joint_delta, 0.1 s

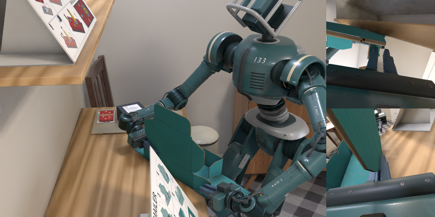R joints 34 22 -25 66 -74 85 -86, 499 -90 850, -11 96 -27, 99 11 -1, 3. L joints 63 53 -104 74 3 59 -128, 468 181 820, 10 -97 -20, 100 10 1, 14. Torso joints 370. Base. Camera 1213 1082 1670, -49 -76 -42, -84 55 -2

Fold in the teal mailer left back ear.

R497501502505499493501497 L495504503530497475497519 B500500500
